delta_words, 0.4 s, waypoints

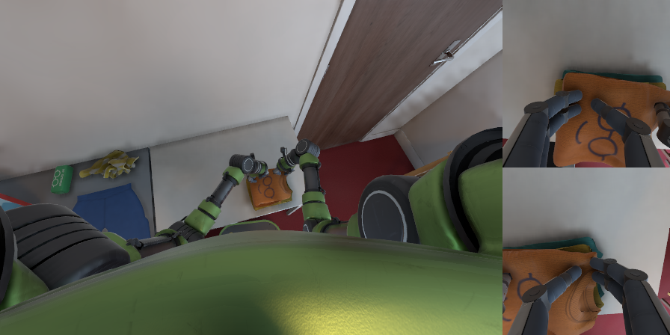R 160 919 336, 0 100 2, 97 0 26, 13, tips 0 -16 146, 12 14 146, -12 15 147. L 31 914 303, 0 100 -1, 97 0 25, 12, tips 0 15 145, 12 -14 146, -12 -14 146. Base. Camera 990, 0 93 37, 100 0 0

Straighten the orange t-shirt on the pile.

R down 1 open 1t500500499i500500500m500500499 L right 1 down 6 open 1t500500500i500500500m500500500 B500500500
